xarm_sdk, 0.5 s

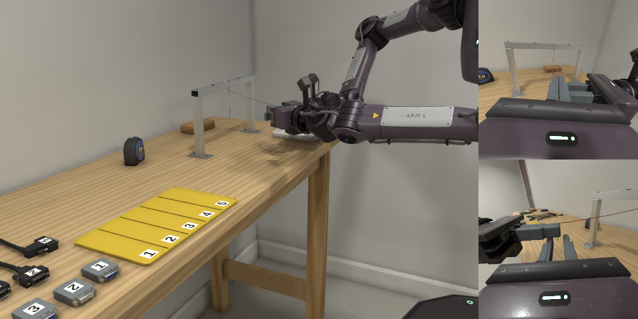R 566 -275 111, 96 29 0, 29 -96 0, 19. L 569 -268 134, 26 -97 0, -97 -26 0, 0. Camera 968 863 384, -25 -92 -31, -96 27 -3
right.set_servo_cartesian([565.8, -275.5, 111.1, -128.0, -89.7, -35.0])
right.set_gripper_position(148)
left.set_servo_cartesian([568.7, -268.5, 134.3, 42.9, -89.9, 62.3])
left.set_gripper_position(1)

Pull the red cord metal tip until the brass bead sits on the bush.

right.set_servo_cartesian([560.1, -276.6, 113.3, -81.0, -89.8, -82.0])
right.set_gripper_position(264)
left.set_servo_cartesian([568.8, -268.4, 134.3, 29.6, -89.9, 75.6])
left.set_gripper_position(0)
